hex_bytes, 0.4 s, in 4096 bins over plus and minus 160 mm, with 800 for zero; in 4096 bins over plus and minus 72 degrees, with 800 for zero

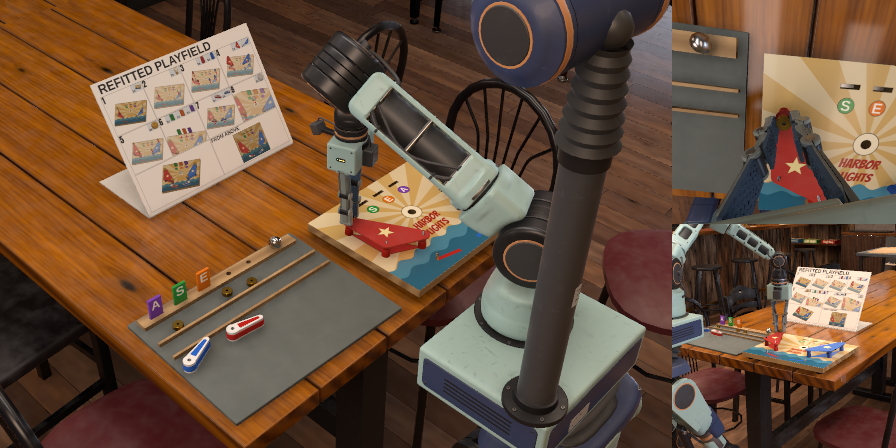R 28 1068 1422, 0 100 0, 40 0 92, 19. Base. Camera 1154, 0 61 79, 100 0 0

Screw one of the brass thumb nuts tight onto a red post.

8037FB8008017FD919E60800800800
